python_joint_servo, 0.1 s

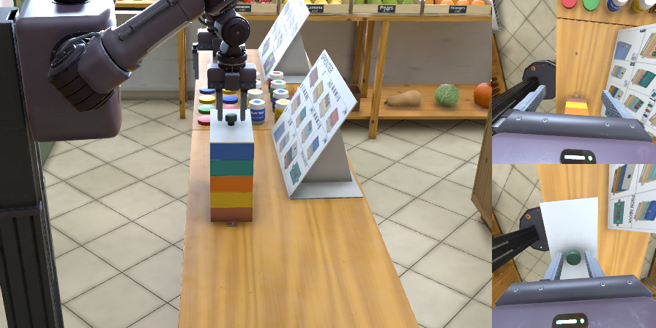R joints 127 9 -111 108 -65 30 107, 395 19 236, 0 -1 -100, 99 -15 0, 42. L joints 141 58 -130 121 -82 23 -134, 407 279 247, 0 0 -100, 99 -15 0, 110. Torso joints 770. Base. Camera 137 -1403 840, 18 87 -45, 98 -20 2
right.servo_j([2.218, 0.158, -1.935, 1.879, -1.136, 0.530, 1.873])
right.gripper.move(0.042)
left.servo_j([2.457, 1.019, -2.272, 2.109, -1.430, 0.405, -2.334])
left.gripper.move(0.110)
torso.move(0.770)
base.move(0.000, 0.000, 0.000)

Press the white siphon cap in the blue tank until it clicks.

right.servo_j([2.260, 0.220, -1.921, 1.912, -1.167, 0.567, 1.842])
left.servo_j([2.458, 1.017, -2.270, 2.110, -1.429, 0.406, -2.330])
